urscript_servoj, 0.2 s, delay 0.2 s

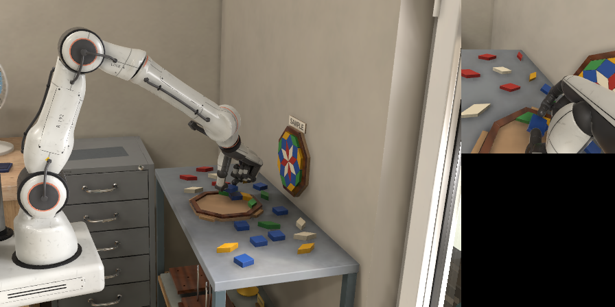R joints 3 11 113 39 42 -73, 618 109 44, -8 19 -98, 89 47 2, 15, tips 24 42 154, 25 92 157, 9 64 89, -15 61 79, -31 59 72. Torso joints 413. Base. Camera -21 -1311 618, 39 87 -28, 92 -40 3
servoj([0.0449, 0.2003, 1.9679, 0.6733, 0.7403, -1.2797])
rq_move(227)
set_thumb([0.024, 0.042, 0.154])
set_index([0.025, 0.092, 0.157])
set_middle([0.009, 0.064, 0.089])
set_ring([-0.015, 0.061, 0.079])
set_little([-0.031, 0.059, 0.072])
set_torso([0.413])
set_base([0.000, 0.000, 0.0000])

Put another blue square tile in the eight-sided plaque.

servoj([0.1574, 0.3240, 1.8189, 0.6060, 0.9557, -1.5247])
rq_move(255)
set_thumb([0.024, 0.047, 0.152])
set_index([0.025, 0.088, 0.154])
set_little([-0.030, 0.059, 0.072])
